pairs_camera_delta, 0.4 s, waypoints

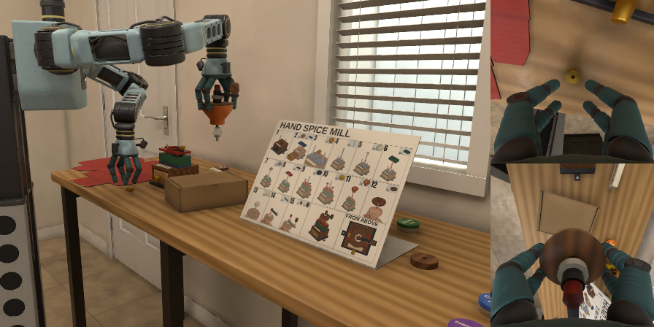R -83 -172 1282, -1 98 21, 74 -14 66, 76, tips 19 -45 131, 19 47 131, -19 47 131, -19 -45 131. L -401 52 1446, -5 99 15, 81 13 -57, 35, tips 18 26 131, 19 -25 131, -19 -25 131, -19 25 131. Base. Camera 406, 1 -98 -21

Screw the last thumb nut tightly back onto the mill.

R: position x=+0 y=-1 z=+0 rotation rx=+0.0 ry=+0.0 rz=-0.1 grip=-15 thumb thumb_x=-1 thumb_y=+29 thumb_z=-3 index index_x=+7 index_y=-42 index_z=-9 middle middle_x=+7 middle_y=-43 middle_z=-9 ring ring_x=+3 ring_y=+40 ring_z=-9 | L: position x=+0 y=+27 z=+5 rotation rx=+0.0 ry=+0.0 rz=+0.0 grip=+1 thumb thumb_x=+0 thumb_y=+0 thumb_z=+0 index index_x=+0 index_y=+0 index_z=+0 middle middle_x=+0 middle_y=+0 middle_z=+0 ring ring_x=+0 ring_y=+0 ring_z=+0 | base forward=+0 left=+0 turn_left=+0.0
